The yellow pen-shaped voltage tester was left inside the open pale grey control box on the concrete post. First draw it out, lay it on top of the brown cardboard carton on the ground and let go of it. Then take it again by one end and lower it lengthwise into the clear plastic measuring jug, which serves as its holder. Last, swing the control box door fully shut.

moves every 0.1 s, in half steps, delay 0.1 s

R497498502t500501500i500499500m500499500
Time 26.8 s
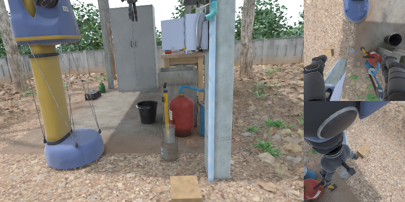C516 R469450719500600500510500599152t500408677i515590678m485590678e420337625

R503502490499500498500t500509500i500491500m500491500e495494497
R510506474498500497500t500512500i500488500m500488500e485478494
R519510454498500494500t500511499i500489499m500489499e479480483
R525514439498498491500t500508499i500490499m500490499e481496467
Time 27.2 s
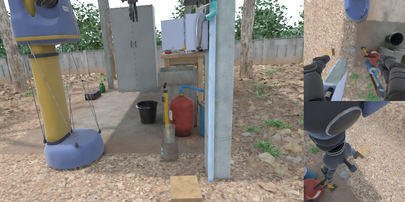C516 R471451715502600499510501599138t500418677i515580679m485580679e418335624

R530520428497498490500t500507500i500489500m500489500e484512457
R533520423495500491500t500506500i500488500m500488500e485516456
R535522421495500491500t500506500i500488500m500488500e486518457
R536520423496498488500t500507500i500488500m500488500e485516456
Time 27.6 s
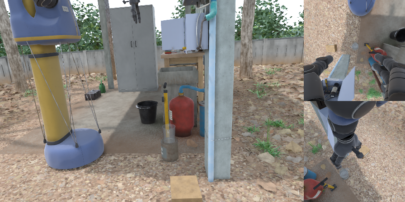C516 R478456699508600497510502600116t500427677i515566678m485566678e414335616

R534520424496498488500t500508500i500488500m500488500e484518454
R533520423495500491500t500508500i500488500m500488500e487534449
R533522420495500491500t500509500i500488500m500488500e489540447
R535522421494500489500t500509500i500488500m500488500
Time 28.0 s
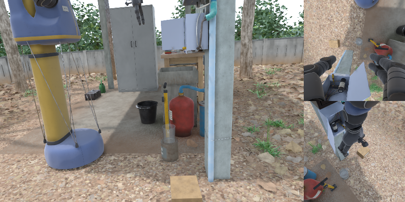C516 R486461682515599495509504600092t500437677i515552678m485552678e411339606

R537520422496498488500t500510500i500488500m500488500
R537522425496498488500t500510500i500488500m500488500
R537522425494500489500t500510500i500488500m500488500e485524466
R541522426494500489500t500512500i500488500m500488500e488522472
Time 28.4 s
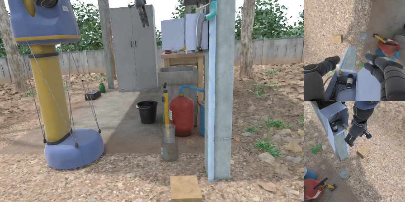C516 R495466664522597492508506599066t500448677i515537678m485537678e407345596

R545520428496498488500t500512500i500494500m500494500e489526470
R546522430496498488500t500512500i500495500m500495500e490526472
R553522435494500487500t500512500i500496500m500496500e498550468
R557524437494500487500i500499500m500499500e503580459
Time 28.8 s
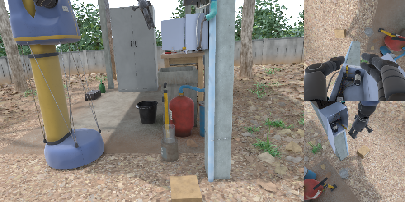C516 R506472649529595490508509599043t500463677i515528678m485528678e405349591

R560526444496498488500t500510497i500491498m500491498e508572471
R567526452496498488500t500504500i500499500m500499500
R573524467494500487500t500508498i500494499m500494499
R578522479494500487500t500517495i500488496m500488496
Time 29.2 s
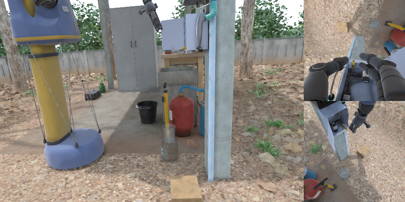C516 R521478636537592487508511599028t500472676i515523677m485523677e406362585

R578520486494498489500t500500501i500502501m500502501e535528528
R575518491495498491500e535524531
R562514497497500490500
R544510498498500491500t500496501
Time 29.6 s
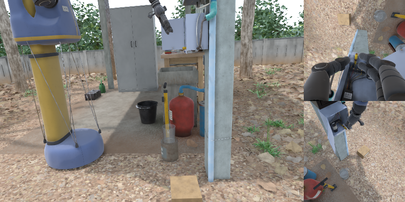C516 R537483633542589484508513599025t500475676i515523678m485523678e413367591

R524504501
R511498504i500501500m500501500
hold
R499496506499500498500
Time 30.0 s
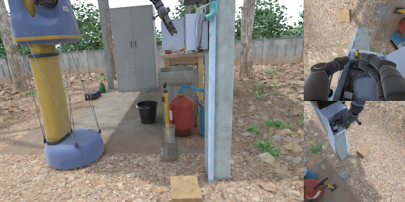C516 R543484632545588484508514599029t500473677i515525678m485525678e416370593

R498496504
hold
hold
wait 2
R495494504
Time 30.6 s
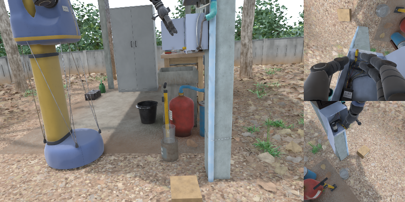C516 R543484632545588484508514599030t500473677i515525678m485525678e416370593

R495492504
hold
hold
hold
R510514503
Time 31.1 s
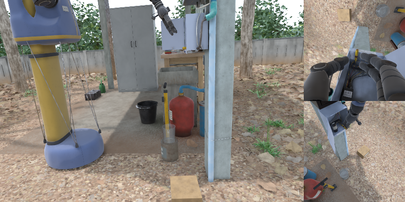C516 R542484633545588484508514599030t500473677i515525678m485525678e415369593

R522530503
R534548501
R541556500e532570521
R542562502e531574524
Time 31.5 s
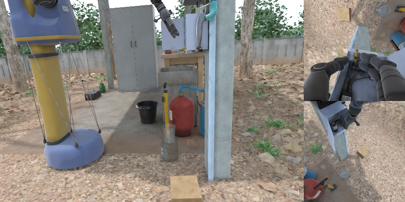C516 R547490632545588484508514599030t500473677i515525678m485525678e419374596

R542560498
R538552500
R530546499
R523538500
